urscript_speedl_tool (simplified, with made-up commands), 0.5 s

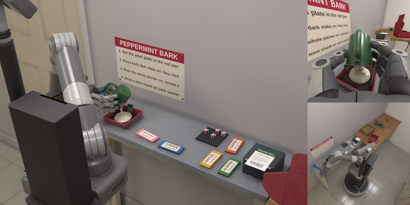R -212 924 1620, 99 1 -13, -13 6 -99, 66, tips 0 -44 176, 30 40 178, 0 46 178, -30 41 178. Camera 1049, -2 51 86, 100 5 0

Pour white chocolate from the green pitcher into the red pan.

speedl(in_tool([-0.001, 0.000, -0.005, 0.00, 0.09, -0.01]), a=5)
rq_move(170)
set_thumb([0.000, 0.000, 0.000])
set_index([0.000, 0.000, 0.000])
set_middle([0.000, 0.000, 0.000])
set_ring([0.000, 0.000, 0.000])
